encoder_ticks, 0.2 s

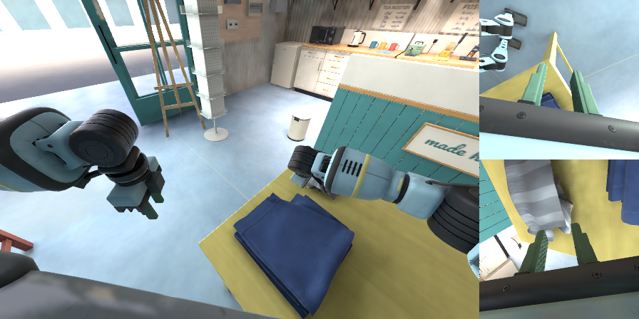R joints 99 25 -94 84 43 -87 13, 626 -194 881, 46 -36 -81, -64 50 -59, 34. L joints 105 62 -75 135 94 -99 -7, 349 250 1011, 0 0 -100, 98 17 0, 34. Torso joints 448. Base. Head 9 43. Camera 172 12 1367, 72 11 -68, 15 -99 0
3170,2334,982,3006,2543,1063,2198,34,3243,2752,1196,3586,3120,925,1971,34,448,0,0,2048,2145,2536

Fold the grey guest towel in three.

3167,2336,981,3006,2538,1067,2197,34,3243,2752,1196,3586,3120,925,1971,34,448,0,0,2048,2145,2536
